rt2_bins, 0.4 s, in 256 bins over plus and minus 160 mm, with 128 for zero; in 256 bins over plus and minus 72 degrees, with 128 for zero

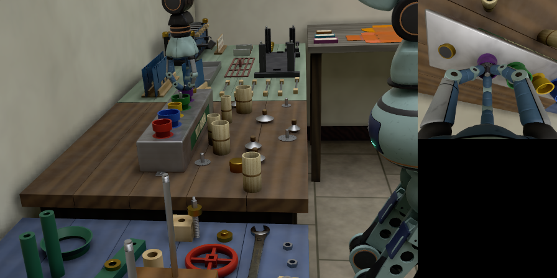R 606 -113 932, 0 0 -100, 17 99 0, 12, tips 0 -15 146, 12 7 146, -12 7 146. Base. Camera 252 1434 1352, 17 -92 -35, -98 -16 -6

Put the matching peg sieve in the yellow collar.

0 128 128 131 128 128 128 215 128 128 128 129 128 128 127 128 128 128 128 128
